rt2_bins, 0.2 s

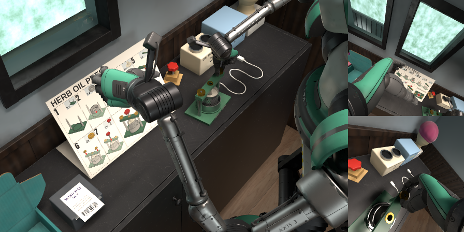R 319 -436 143, 1 0 -100, -18 -98 -1, 23, tips 14 27 124, 24 64 125, 6 65 125, -10 42 56, -22 41 51. L 495 66 544, 1 -84 -55, -100 -5 6, 96, tips 15 12 123, 21 -106 124, 4 -106 125, -13 -107 122, -28 -104 102. Base. Camera 275 698 1150, 12 -65 -75, -98 -19 0

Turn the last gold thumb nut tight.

0 128 128 128 127 129 104 190 128 123 129 128 131 128 128 131 129 128 127 128 128 128 128 128 128 128 128 128 128 0 128 128 128 128 128 128 128 128 128 128 128 128 128 128 128 128 128 128
